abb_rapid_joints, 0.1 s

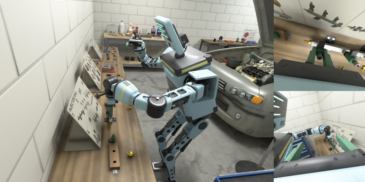R joints 62 61 7 125 -52 62 -17, 381 -231 437, 28 96 -9, 96 -28 -1, 110. L joints 105 28 -77 79 -99 97 50, 579 166 98, -1 0 -100, 1 -100 0, 23. Torso joints 432. Base. Camera 631 1082 729, -20 -87 -45, -98 18 8
T_ROB_R: MoveAbsJ [62.3,60.7,7.3,124.7,-52.1,62.3,-17.0], vmax, fine, tool0;
T_ROB_R: g_MoveTo 110.0;
T_ROB_L: MoveAbsJ [104.7,27.8,-76.8,79.1,-99.3,97.2,50.2], vmax, fine, tool0;
T_ROB_L: g_MoveTo 22.7;
Set_torso [431.6];
Set_base [0.0,0.0,0.0];

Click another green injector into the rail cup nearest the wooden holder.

T_ROB_R: MoveAbsJ [62.8,60.6,6.6,124.3,-52.2,62.3,-17.1], vmax, fine, tool0;
T_ROB_L: MoveAbsJ [103.6,27.5,-77.4,78.2,-100.0,96.0,49.6], vmax, fine, tool0;
T_ROB_L: g_MoveTo 0.0;
Set_base [-0.1,0.1,0.0];
